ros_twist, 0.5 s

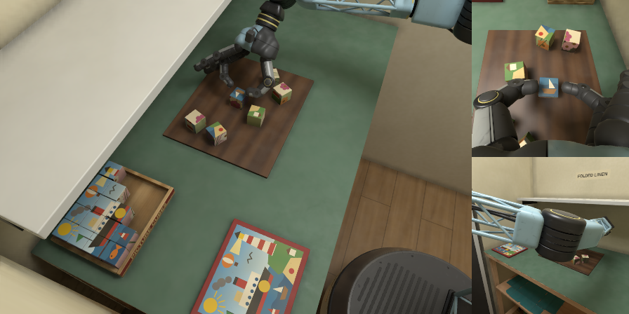R 837 -87 62, -1 71 -71, 100 5 3, 39, tips 0 -32 158, 30 125 157, 0 30 160, -30 124 158. Camera 482 459 738, 29 -45 -84, -83 -56 1

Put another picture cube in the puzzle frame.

twist: {linear: {x: -0.001, y: 0.000, z: -0.026}, angular: {x: 0.00, y: 0.00, z: 0.00}}
gripper: {position: 0.030}
thumb: {thumb_x: 0.000, thumb_y: 0.007, thumb_z: 0.000}
index: {index_x: 0.000, index_y: 0.000, index_z: 0.000}
middle: {middle_x: 0.000, middle_y: -0.008, middle_z: 0.000}
ring: {ring_x: 0.000, ring_y: 0.000, ring_z: 0.000}
